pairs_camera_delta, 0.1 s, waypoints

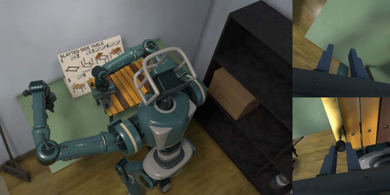R -211 40 1380, 6 75 66, 86 -38 35, 19. L -491 79 1311, -7 59 80, 49 -68 54, 32. Base. Camera 1416, 7 -58 -81

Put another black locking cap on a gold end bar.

R: position x=-1 y=+8 z=+11 rotation rx=-0.3 ry=+0.4 rz=-0.1 grip=-19 | base forward=+0 left=+0 turn_left=+0.0
